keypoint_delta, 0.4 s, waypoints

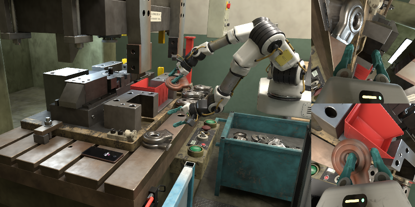R 100 306 1430, -65 73 22, -32 -53 79, 35. L 86 409 1077, -83 46 32, -43 -89 18, 44. Camera 533, 1 30 95, 100 -2 0

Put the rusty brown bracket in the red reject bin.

R458468553494491520490495480 L500500500
